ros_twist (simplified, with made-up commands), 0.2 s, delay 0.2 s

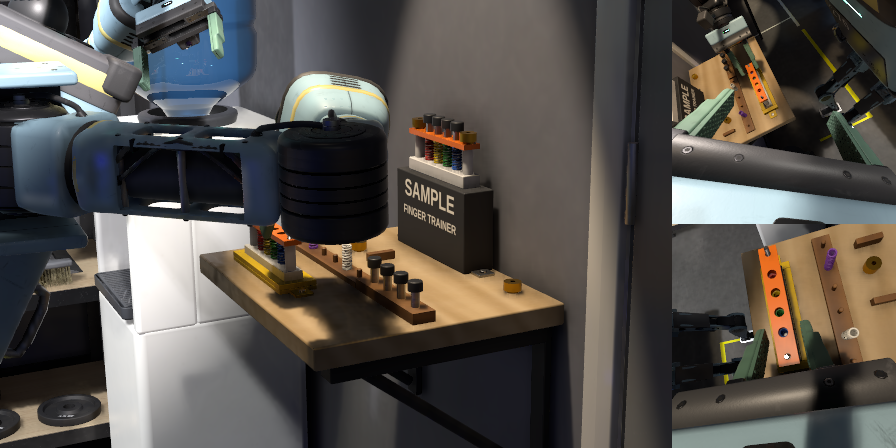R 401 -69 78, -2 62 -79, 100 3 0, 38. L 341 197 260, -16 -77 -61, -80 47 -38, 110. Camera -46 -1386 443, 35 90 -25, 93 -37 -2

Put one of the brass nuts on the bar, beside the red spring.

right_twist: {linear: {x: 0.081, y: 0.061, z: 0.004}, angular: {x: -0.04, y: -0.02, z: -0.68}}
right_gripper: {position: 0.038}
left_twist: {linear: {x: 0.000, y: 0.000, z: 0.000}, angular: {x: 0.00, y: 0.00, z: 0.00}}
left_gripper: {position: 0.110}
